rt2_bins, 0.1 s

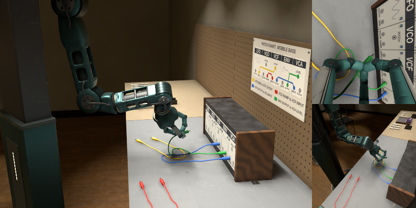R 435 -184 90, 67 -12 -73, 28 -87 40, 2, tips 0 -10 137, 5 3 134, -10 5 137. Base. Camera -483 -1096 576, 62 73 -27, 76 -65 -2

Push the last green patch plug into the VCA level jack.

0 122 106 130 128 127 114 255 128 128 128 128 128 128 128 128 128 128 128 128
